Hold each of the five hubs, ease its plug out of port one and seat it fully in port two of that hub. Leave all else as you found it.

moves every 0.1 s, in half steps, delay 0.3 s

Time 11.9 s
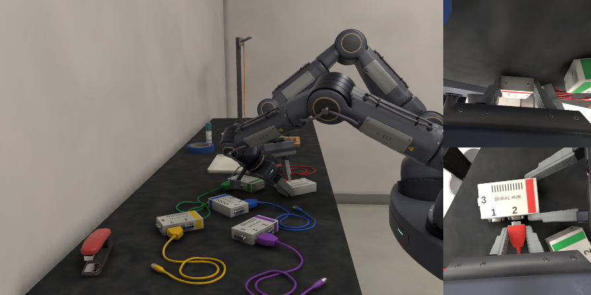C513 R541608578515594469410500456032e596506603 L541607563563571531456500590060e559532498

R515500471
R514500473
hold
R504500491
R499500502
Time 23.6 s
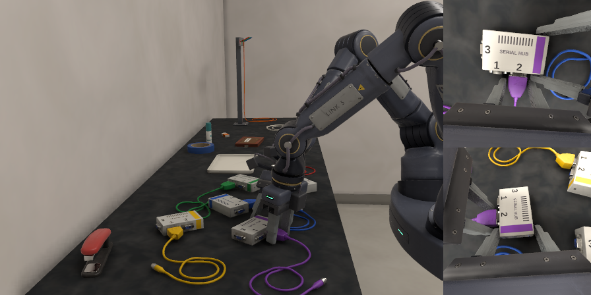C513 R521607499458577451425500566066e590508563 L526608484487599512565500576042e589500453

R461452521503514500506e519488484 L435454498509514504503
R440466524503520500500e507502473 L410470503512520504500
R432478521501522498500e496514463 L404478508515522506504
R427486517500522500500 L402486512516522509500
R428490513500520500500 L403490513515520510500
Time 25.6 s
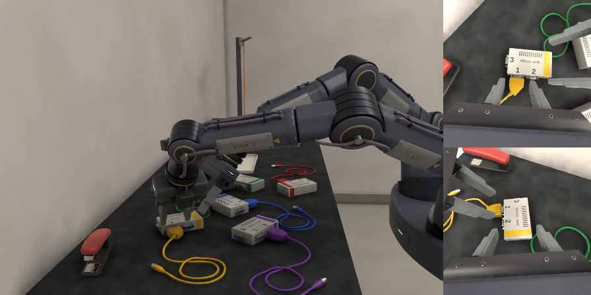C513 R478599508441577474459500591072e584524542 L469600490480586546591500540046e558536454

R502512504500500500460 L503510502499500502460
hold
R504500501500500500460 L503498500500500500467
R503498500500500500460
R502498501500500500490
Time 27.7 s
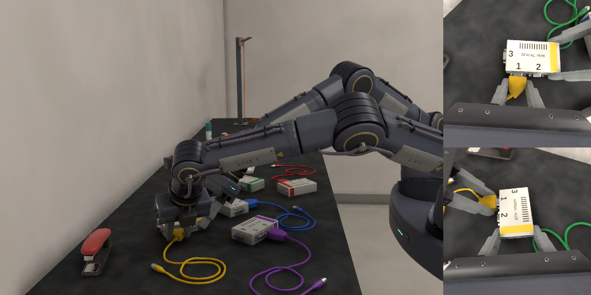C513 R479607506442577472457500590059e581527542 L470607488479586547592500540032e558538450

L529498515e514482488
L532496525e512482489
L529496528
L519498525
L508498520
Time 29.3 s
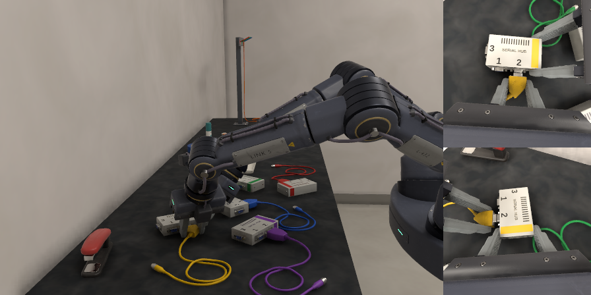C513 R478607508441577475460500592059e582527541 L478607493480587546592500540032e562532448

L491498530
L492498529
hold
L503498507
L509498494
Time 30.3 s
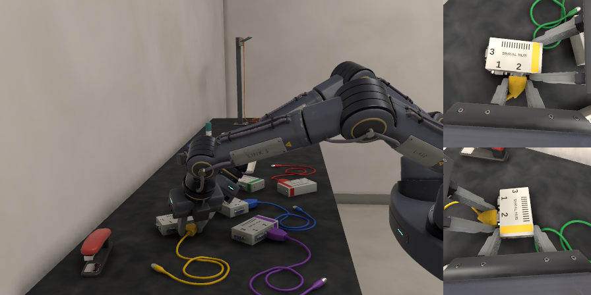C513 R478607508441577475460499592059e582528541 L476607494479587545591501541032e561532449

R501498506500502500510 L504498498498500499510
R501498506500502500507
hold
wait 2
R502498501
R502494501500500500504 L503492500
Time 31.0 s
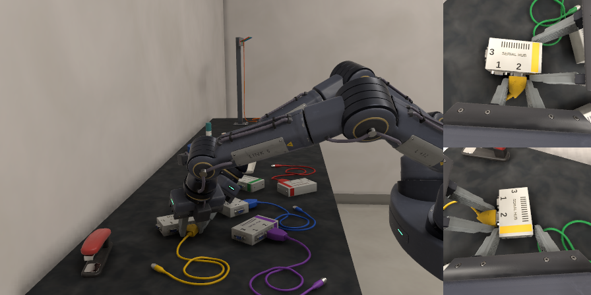C513 R478607508441577474460500592069e582527542 L477607493479587546591500541033e562532448

R505472503 L504470498
R511448508500498500496 L504448501500500500511
R532444527500496500500 L504442522492496494500
R551458546500492500483 L504452549484494489521
R563472554500490500500 L512466574479492485500
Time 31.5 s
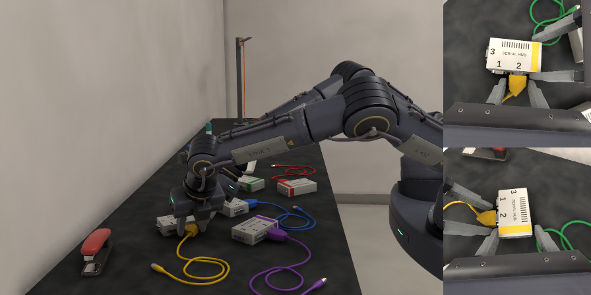C513 R478605508441577474460500592066e582526541 L477605493480587545591500541042e563531448

R566480551500488500488 L519480584477490484532
R568486545501488498500 L525492590477488484500
R566492541501488498500 L529496591478488487500
R564496538500490500500 L530502589478488487500
R560500540498490499500 L530504587476490488500
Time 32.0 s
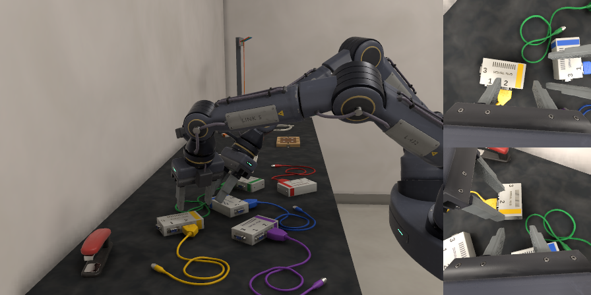C513 R491595519443577470453500588046e590510554 L479594506487594532589497546068e561525464

R558504539498490499500 L535510590476490488500
R551506538500490500500 L536512584478490490500
R537510531500490500500 L536514567483492493500
R522510525500492500500 L531512546486494495500
R509506511 L517506521
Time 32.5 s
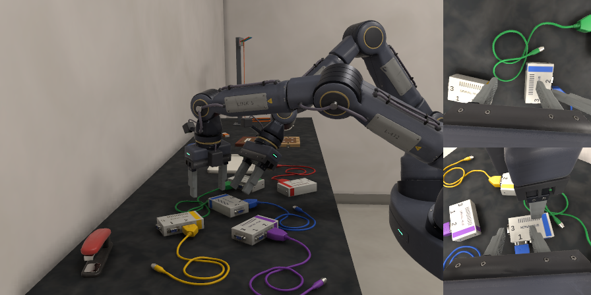C513 R508594529447577465445500583046e597500571 L487595530496599510583497556074e559528488

L507502507
R503500500 L503500500500500500500
hold
hold
hold
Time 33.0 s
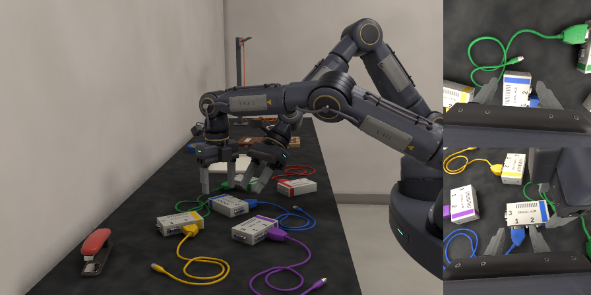C513 R513596534448576462440500580046e598500580 L493598541500600500580500560074e560532500

hold
R501500498 L502498497
hold
L502498497
R501498498
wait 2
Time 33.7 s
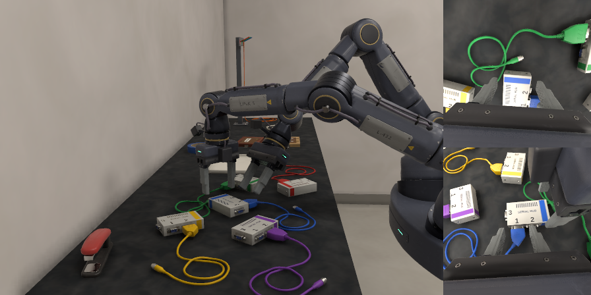C513 R513597534448577462440500580046e598500580 L493598540500600500580500560074e560532500

R503520500 L503520500
R503540500 L503540500
R502548501 L501548498
R502540501500500500460 L502540501500500500460
R503524500500500500460 L503524500500500500460
R501510498500500500460 L503510500500500500460
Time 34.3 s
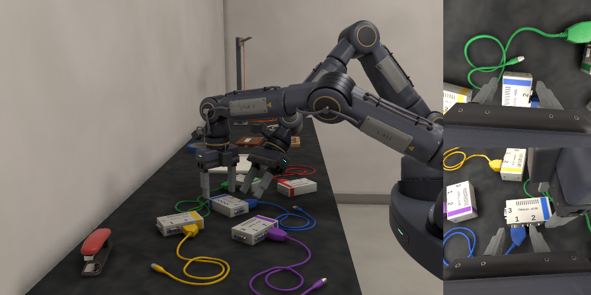C513 R513601534448577462440500580046e595502581 L493602540500600500580500560074e559532499

L501500498502500501460
R501498498500500500460 L503500500500500500490
R503498500500500500490 L503500500500500500490
R503498500499500502490 L503500500500500500490
R503498500499500502490
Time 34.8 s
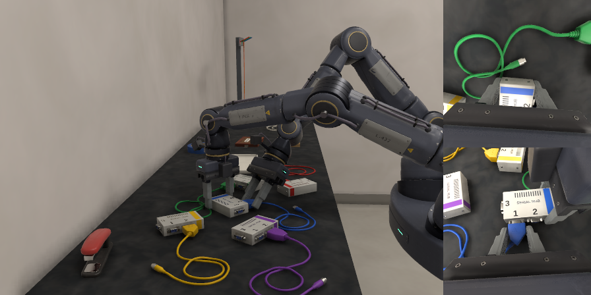C513 R513607534449577462441500580032e591505583 L493608540500600500580500560060e558534499

hold
hold
hold
hold
hold
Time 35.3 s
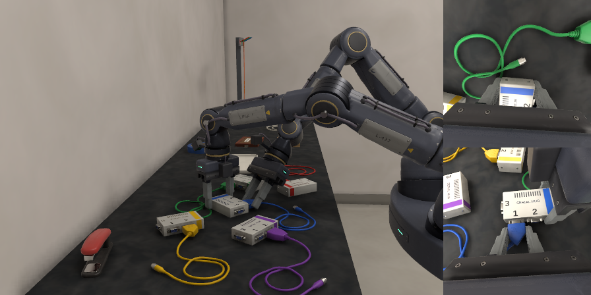C513 R513607534448576462441500580032e591505583 L493608540500600500580500560060e558534499

hold
R503496500
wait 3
R508496503
R514496508
R515498510
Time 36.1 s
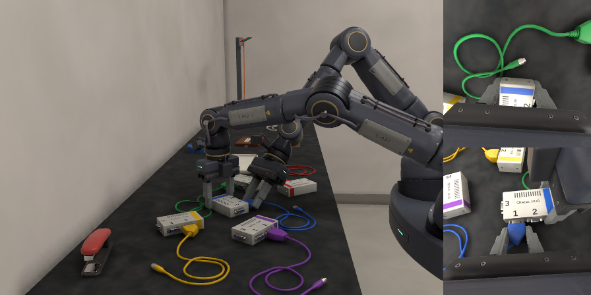C513 R513607534448576462441500580032e591505583 L493608540500600500580500560060e558534499

R515498510
R518498510
R518498510
R518500510
R512498511501498498500
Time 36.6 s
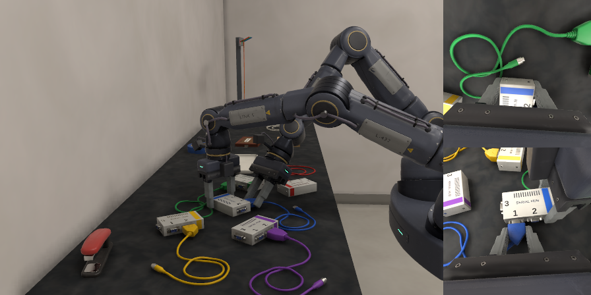C513 R514607536447576461441500581032e591505586 L494608541502600500579499561060e558534500

R495498518
R483498525
R477500526
R474500523
R479498512
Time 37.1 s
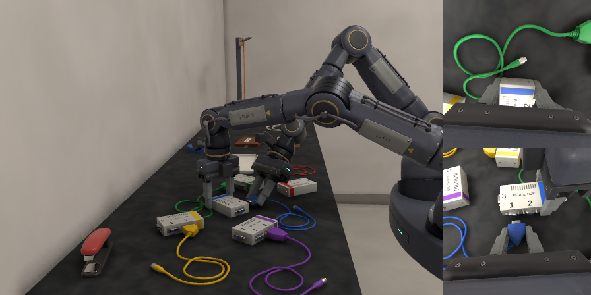C513 R515607539448577462440500580032e593504588 L493608540500600500580500560060e558534499

R487498505
hold
hold
hold
R500498497
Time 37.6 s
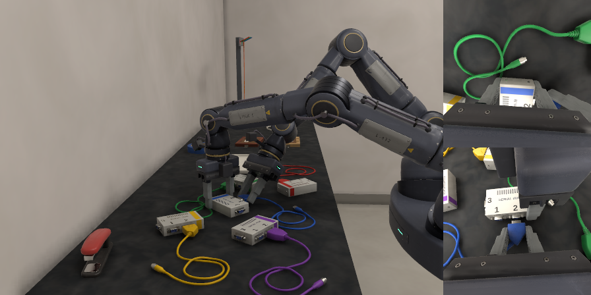C513 R510607543449577462440500580032e591506590 L493608540500600500580500560060e558534499

R495500497
R492500494
R491498491
R486498488
R483498483
R480498483
R480498483
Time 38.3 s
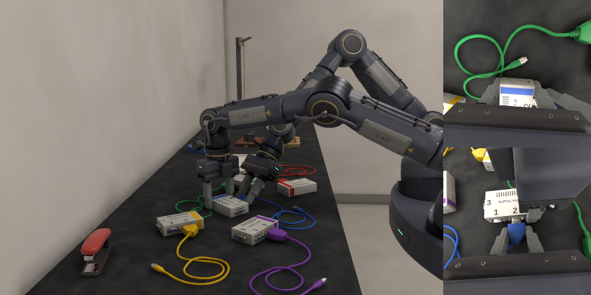C513 R509607542449577462440500580032e590507588 L493608540500600500580500560060e558534499

R483498486
hold
R497498498
R507498505
R512498511
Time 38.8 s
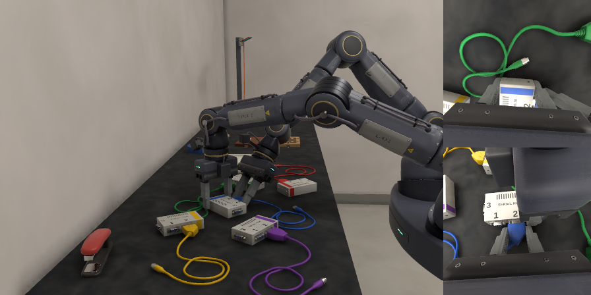C513 R506607540450577462440501580032e588508585 L491608539499600499581502559060e558535499

R513496509
R510496507
hold
hold
R504498501500500500510 L500500497500500503510
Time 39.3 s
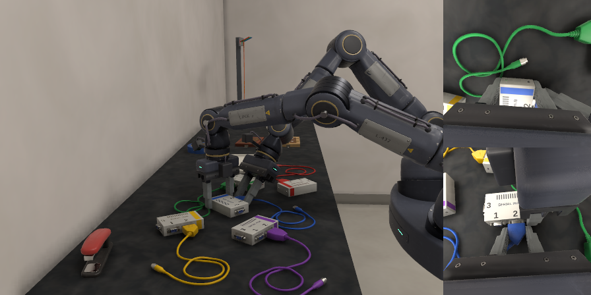C513 R508607542449577462440500580032e589507588 L493608540500600500580500560060e558534499

L500500497500500503507
hold
hold
hold
hold
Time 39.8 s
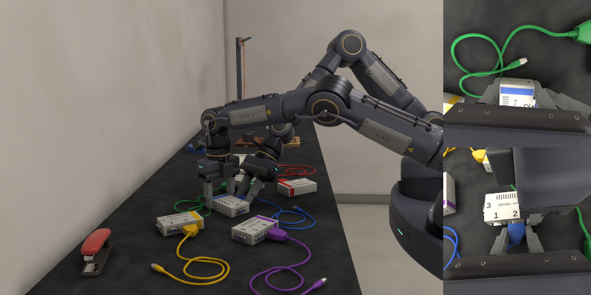C513 R508607542448577461440500580032e589507588 L493608540500600500580500560063e558534499

R503494500 L500494500500500500503
R504472501 L499472502
R506448509501500498500e528474495 L499448504502500501505
R504448539506496492500e529476501 L512438496513498506500
R499462575513490485503 L526442491522496513500
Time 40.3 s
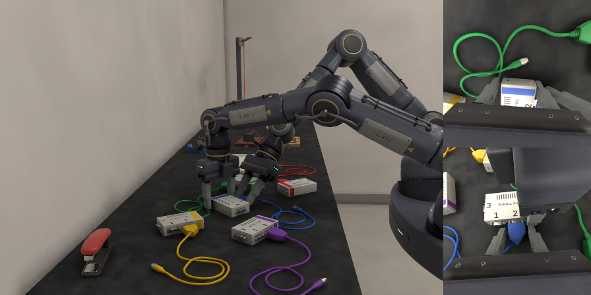C513 R508607542449577461440500580042e590507588 L493608540500600500580500560067e558534499

R492476592517488480500 L539454500526494518500
R486482597520488475504 L548466522528494522500
R481490589523488474500 L557478545528492522500
R478494580526490474500 L559486559527490524503
R480500564526492474500 L558496570526490523500
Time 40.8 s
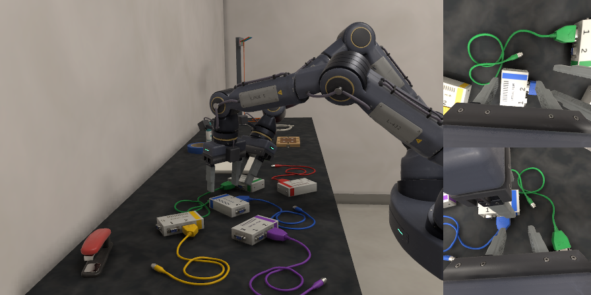C513 R508597553456582464437500577042e596502588 L496596540493599511579499562072e565518489

R479502551526492474500 L558502577526490523500
R480508532527494472500 L554510587524490524500
R484510513527494475500 L546516588521490522500
R487512494524496480500 L534518580518492520500
R495510487516498487500 L522514559512494514500
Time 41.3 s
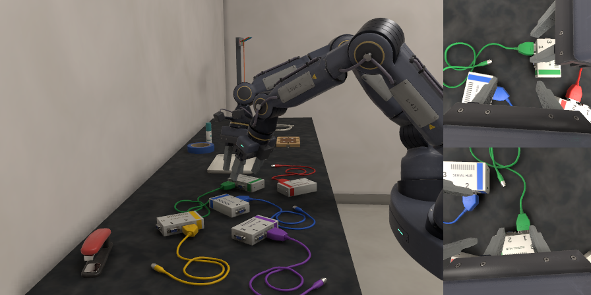C513 R502595576483597483429500570046e585510584 L512592557468588535573499569075e579504485

R499506487509498494500 L511506532507496507500
hold
hold
hold
R503520500 L501522498
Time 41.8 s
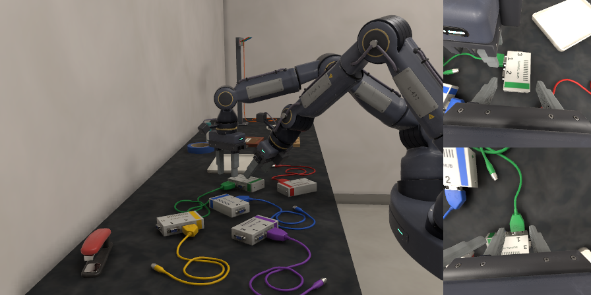C513 R499598575500600500427500568046e576522575 L519596574453577543568500574075e588502503

R501542498 L501542498
R501548498 L501548498
R501540498500500500460 L502540497500500500460
R503524500500500500460 L504524498500500500460
R503512500500500500460 L503510500499500502460
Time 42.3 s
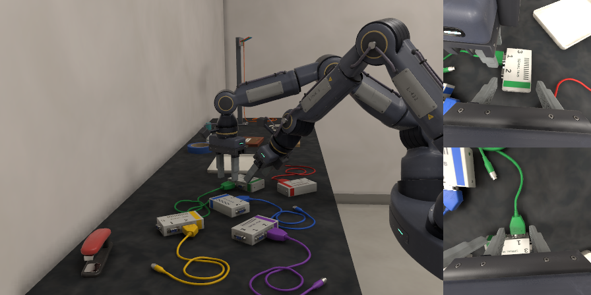C513 R499602575500600500427500568046e575523575 L519601574453577544568500574075e587503506

hold
R503498500500500500460 L501500498500500500460
L500500500500500500490
L500500500500500500490
L500500500500500500490
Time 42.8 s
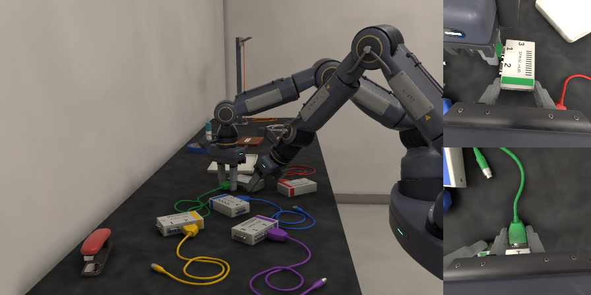C513 R499609575500600500427500568032e574525574 L520607574453577543568500574060e587506510

hold
hold
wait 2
R496498492
R490498486
R488498482
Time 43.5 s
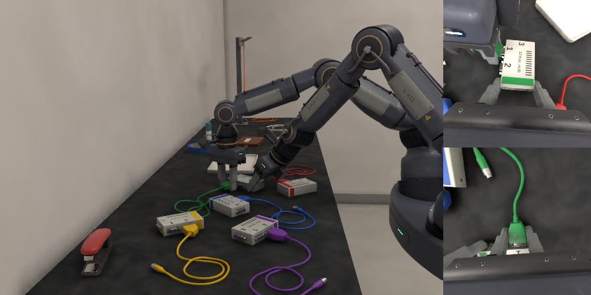C513 R499609575500600500426500568032e574525575 L520607574453577543568500574060e587506510

R488498482
R487498481 L508500506
R485498480
R487498481
R491498481
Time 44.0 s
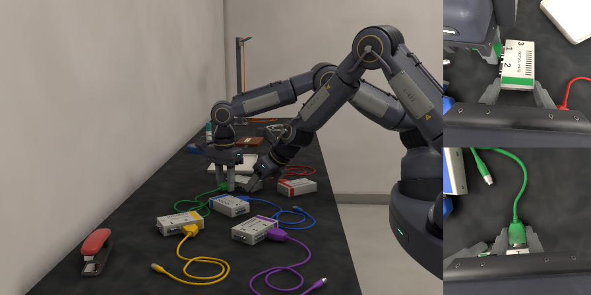C513 R497609574501600501427500568032e572528573 L518607573451577542566501575060e587506511

R510498482
R525496478
R535496481
R538498488
R531498495
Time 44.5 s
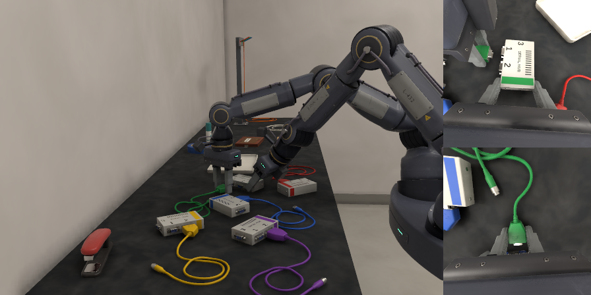C513 R496609569500600500427500568032e571530571 L519607574452577543568500573059e586506510

R520498502
R510498502
hold
hold
hold
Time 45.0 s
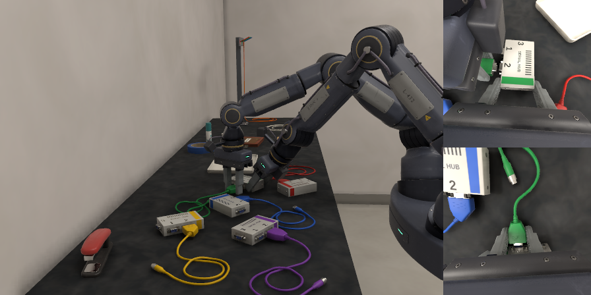C513 R503609567500600500427500568032e576521570 L519607574452577543568501573059e586506510

hold
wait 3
R503498502
R504498505
R507498507
R512498511
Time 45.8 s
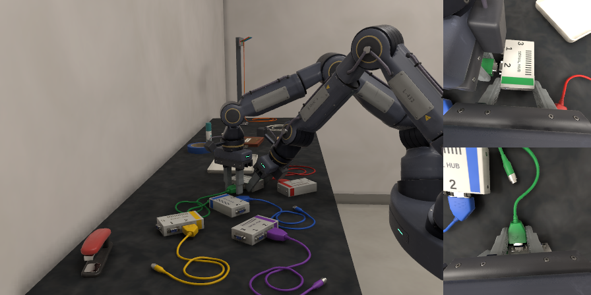C513 R503609567500600500427500568032e577521570 L519607574452577543568501573059e586506510

R517498514
R521498522
R524498524
R524498524
R522500520
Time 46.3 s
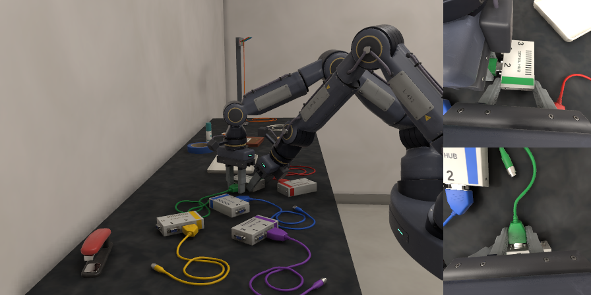C513 R505608569499600499426500568032e578519572 L520607575453577544569500572059e586506510

hold
R505500503
R494500491
R489498485
R489498485
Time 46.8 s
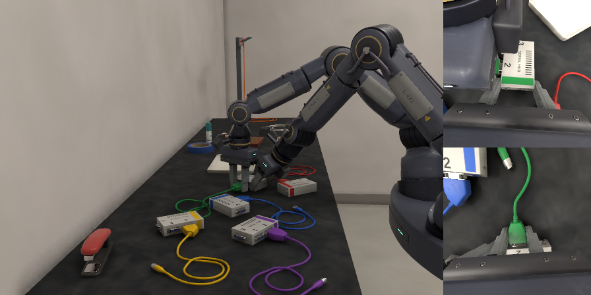C513 R507608571498600499426499568032e580516573 L522607576455577546570499571060e586506509

R492498490
R497498493
hold
hold
hold
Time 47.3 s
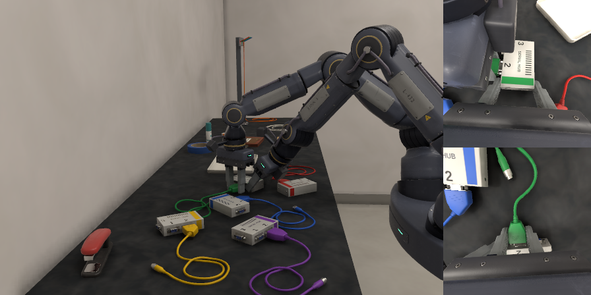C513 R505609569500600500427500568032e577520571 L519607574452577543568500574059e586506510

hold
hold
hold
R499498494499500502510 L504500501500502500510
L504500501500502500507
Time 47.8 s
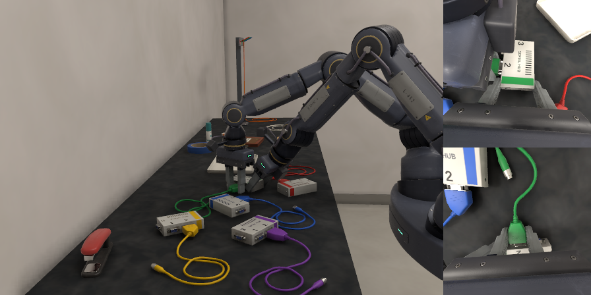C513 R505609569500600500427500568032e577520571 L519607574452577543567500574059e586506510

hold
hold
R501498498500500500500
R502498501
L500496500502500501504
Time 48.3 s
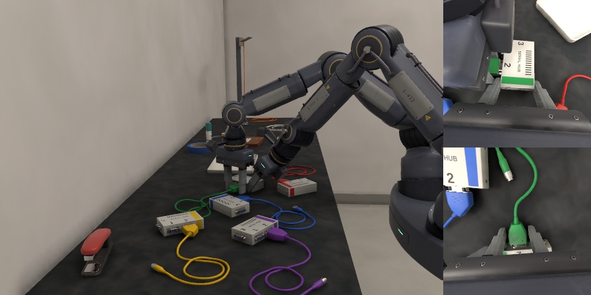C513 R504609568500600500426500568042e577520571 L519607574453577543568500574066e586506510

R501482498 L503480500
R498454496 L506456495500500500500
R499430504498500499500 L516432484497500498500
R506420523498502496500 L525420471493500493500
R517416539498502496500 L529418459486500488500
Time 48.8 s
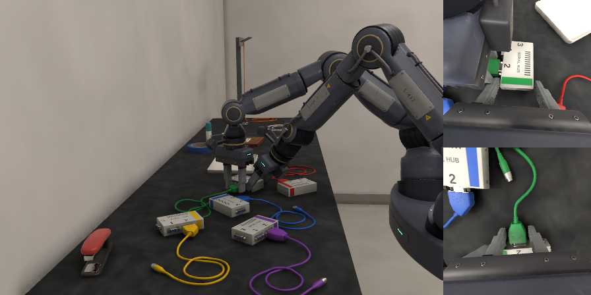C513 R504606568500600500427500568042e577520571 L520605574452576544568500573071e587505509

R529414545 L527418448484500484500
R540424540502498501500 L520424451485500482500
R540448526502498504500 L510444461489500485500
R530470513 L503466475492500490500
R515488506502500501500 L500486490496500495500
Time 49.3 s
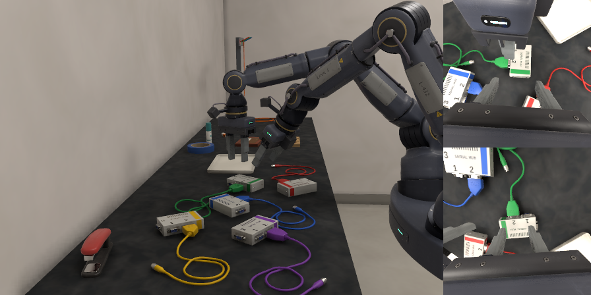C513 R507586575502600498427502568042e583512576 L525586566459583537568501573070e592496492

R504496501
hold
hold
hold
hold
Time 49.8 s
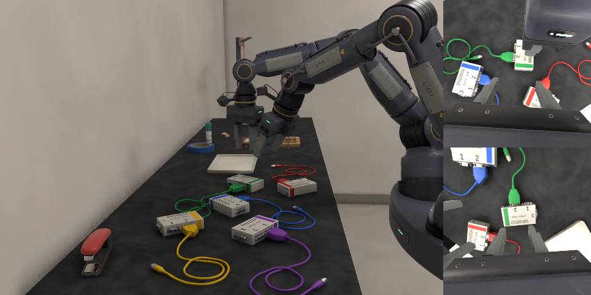C513 R513579579500600500426500568042e590505578 L526578560466588532568500573070e593495486

hold
L500500500
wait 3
L503498500
hold
hold
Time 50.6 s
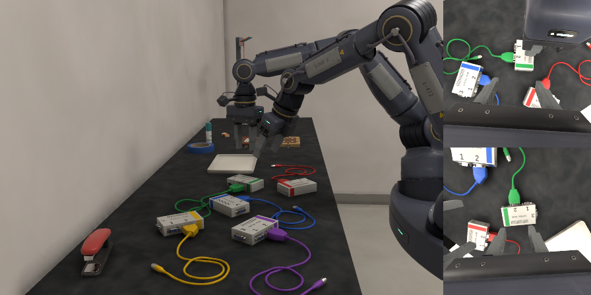C513 R513579579500600500427500568042e590505578 L526578560466588532568500573070e593495486

hold
hold
hold
hold
hold
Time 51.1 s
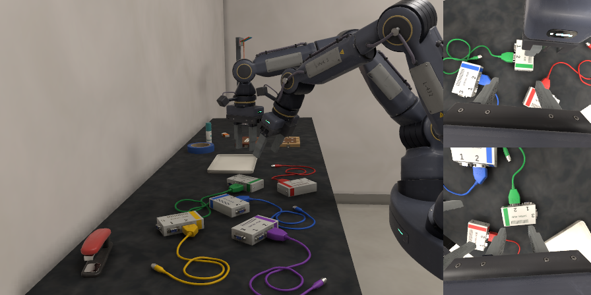C513 R513579579500600500427500568042e590505578 L526578560466588532568500573070e593495486

done
